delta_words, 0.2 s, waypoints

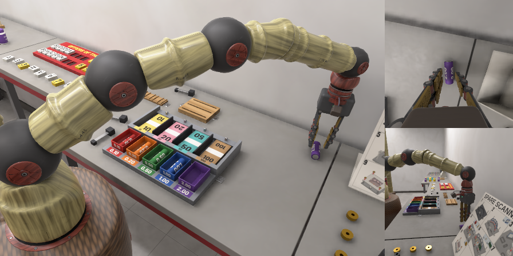R 445 582 732, 0 100 0, 93 0 -36, 35. Base. Camera 630, 2 60 80, 100 -4 0

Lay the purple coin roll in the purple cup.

R right 1 down 18 tipaway 0 close 15 B500500500
